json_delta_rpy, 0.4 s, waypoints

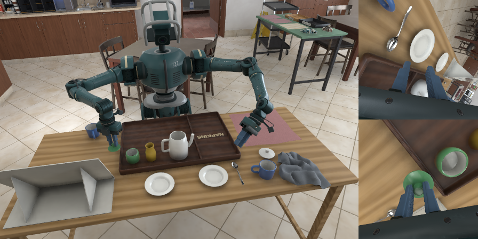R 474 -310 118, 1 1 -100, 43 90 2, 18. L 618 277 134, 30 -64 -71, 31 -64 71, 30. Base. Camera 1436 -107 863, -82 11 -56, 16 99 -4

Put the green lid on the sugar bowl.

{"right": {"position": {"x": 12.8, "y": 54.8, "z": 2.9}, "rotation": {"roll": 0.1, "pitch": -0.1, "yaw": 0.5}, "grip": 0.14}, "left": {"position": {"x": 0.0, "y": 0.1, "z": 0.0}}, "base": {"forward": 0.8, "left": -0.2, "turn_left": 0.0}}
